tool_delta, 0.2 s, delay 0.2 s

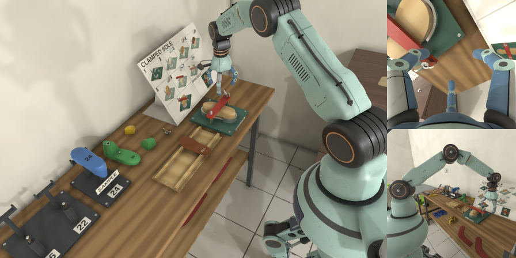R 71 707 1027, 0 100 -1, 20 1 98, 93, tips 0 -55 146, 47 27 146, -47 27 146. Base. Camera 801, -5 68 73, 100 7 0

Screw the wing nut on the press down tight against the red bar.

R480528500499500483507t500498500i504502500m497502501
